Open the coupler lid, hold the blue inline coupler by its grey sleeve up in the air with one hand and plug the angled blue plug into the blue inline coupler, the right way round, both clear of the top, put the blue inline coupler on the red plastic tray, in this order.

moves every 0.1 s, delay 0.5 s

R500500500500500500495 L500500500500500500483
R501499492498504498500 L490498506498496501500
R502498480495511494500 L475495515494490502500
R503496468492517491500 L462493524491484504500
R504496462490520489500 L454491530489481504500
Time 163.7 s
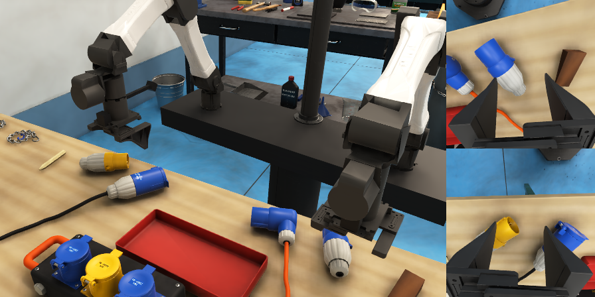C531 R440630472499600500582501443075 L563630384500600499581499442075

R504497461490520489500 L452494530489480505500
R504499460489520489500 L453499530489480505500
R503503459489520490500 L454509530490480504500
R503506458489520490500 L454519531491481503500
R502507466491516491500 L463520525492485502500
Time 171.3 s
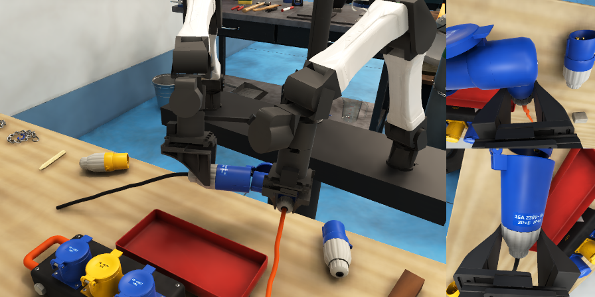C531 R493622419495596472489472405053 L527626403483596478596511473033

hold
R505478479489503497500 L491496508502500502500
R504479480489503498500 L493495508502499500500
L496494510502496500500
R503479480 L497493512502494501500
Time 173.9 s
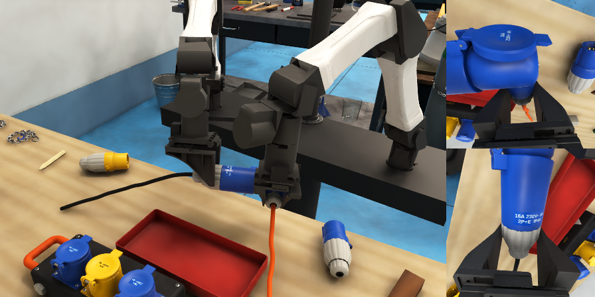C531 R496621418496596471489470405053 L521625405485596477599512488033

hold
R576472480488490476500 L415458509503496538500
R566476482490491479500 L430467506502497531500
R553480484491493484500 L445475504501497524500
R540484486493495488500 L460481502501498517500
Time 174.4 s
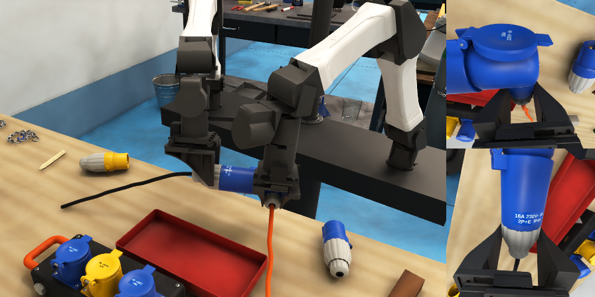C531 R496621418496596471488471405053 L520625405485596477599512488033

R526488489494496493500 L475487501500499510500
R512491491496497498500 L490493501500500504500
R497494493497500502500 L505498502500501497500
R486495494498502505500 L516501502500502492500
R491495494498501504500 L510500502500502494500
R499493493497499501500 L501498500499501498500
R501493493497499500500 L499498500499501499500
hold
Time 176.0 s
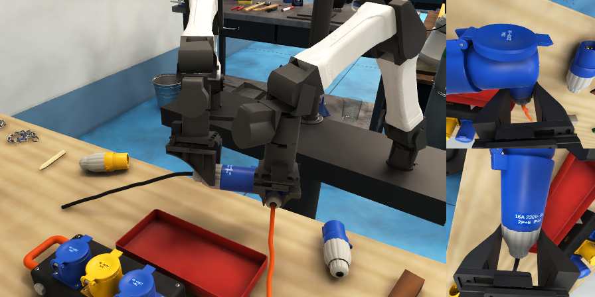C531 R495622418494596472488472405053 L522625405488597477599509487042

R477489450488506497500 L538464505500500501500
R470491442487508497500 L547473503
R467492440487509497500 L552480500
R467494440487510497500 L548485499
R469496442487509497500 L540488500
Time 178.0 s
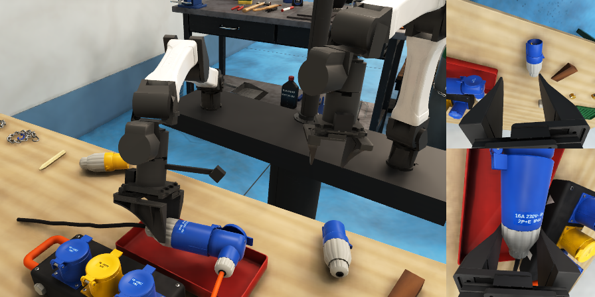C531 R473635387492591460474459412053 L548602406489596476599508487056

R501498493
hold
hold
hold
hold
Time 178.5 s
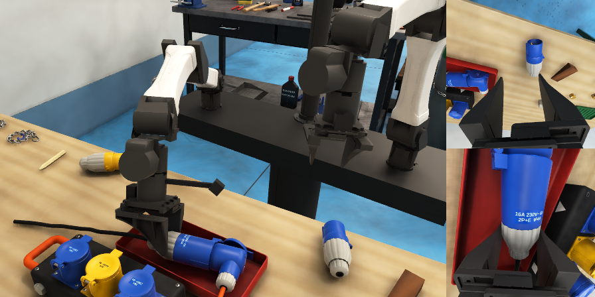C531 R474641386494591458474458413053 L548602406489596476599508487056

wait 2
R500497498498500499515
R499496502500499500500
R500489506501499500500
R501479510
R502462514
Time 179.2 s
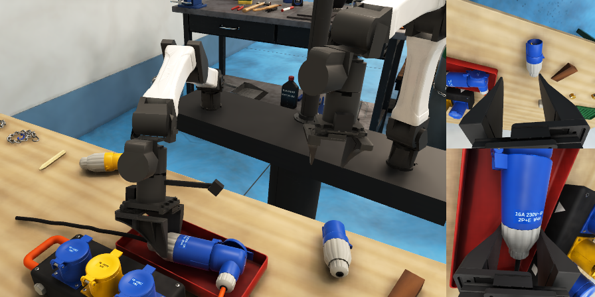C531 R474641386495591458474458413053 L548602406489596476599508487056

R502448518
R500442524
R498445530497500500500
R495454539
R494462545
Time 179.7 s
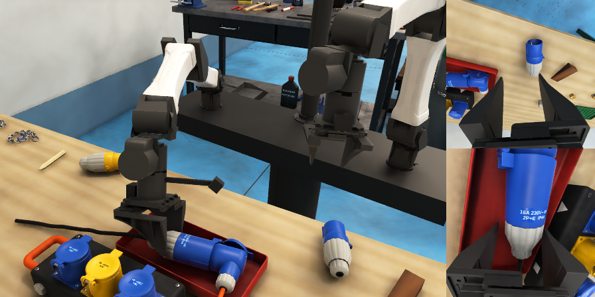C531 R474638389495592460474460412068 L548602406489596476599508487056

R494469542
R495474535
R497481523
hold
hold
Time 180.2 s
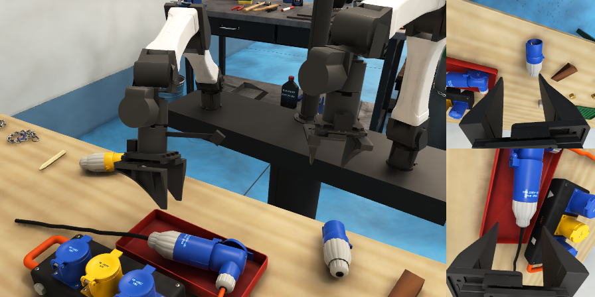C531 R474619400495591458474458413068 L548602406489596476599508487056

hold
hold
hold
hold
hold
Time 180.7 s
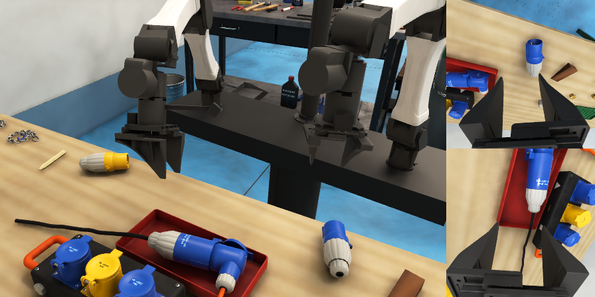C531 R472612411495591459474459413068 L548602406489596476599508487056

hold
hold
hold
hold
hold
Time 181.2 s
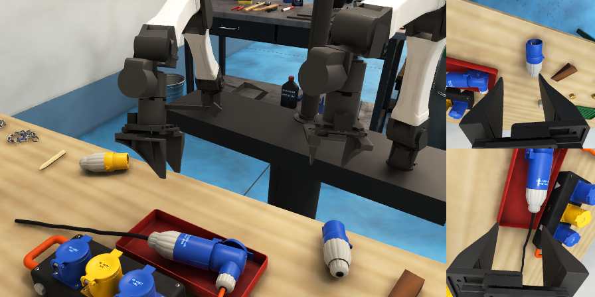C531 R472612411495591459474459413068 L548602406489596476599508487056

hold
hold
hold
hold
hold
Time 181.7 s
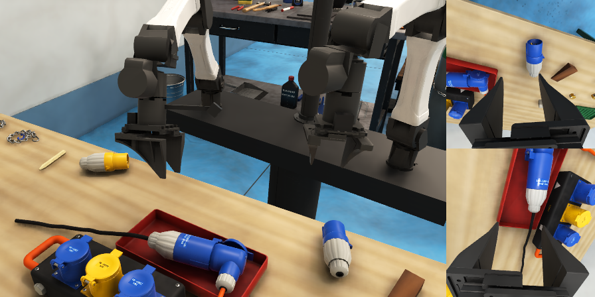C531 R472612411495591459474459413068 L548602406489596476599508487056

done
